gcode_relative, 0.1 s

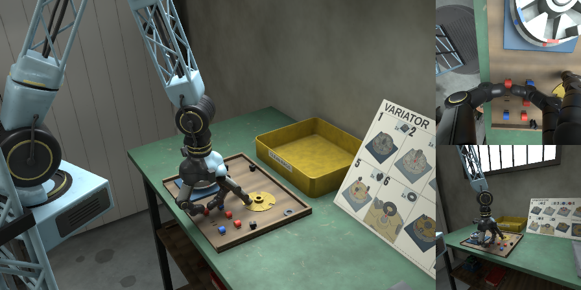R 375 -224 27, -1 1 -100, 91 -40 -1, 7, tips 0 -17 158, 30 110 168, 0 13 160, -30 111 168. Camera -338 -911 759, 66 58 -48, 62 -78 -9

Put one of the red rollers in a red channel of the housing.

G91 G1 X0.5 Y-0.1 Z6.7 A0.0 B0.0 C-0.3 S0.0
M100 (index) 0.0 -2.7 1.6
M100 (ring) 0.0 -2.1 1.6
